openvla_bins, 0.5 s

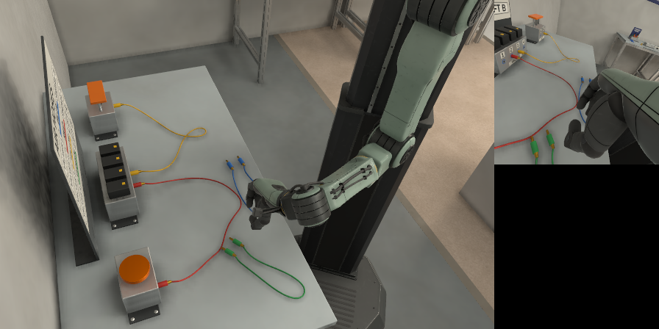R 9 131 1094, -38 61 69, -15 -78 61, 12, tips 22 34 128, 23 79 131, 8 52 90, -14 48 79. Base. Camera 1013, 5 -67 -74

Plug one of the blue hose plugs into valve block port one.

112 69 218 129 180 183 27 128 128 128 128 128 128 128 128 128 128 128 128 128 128 128
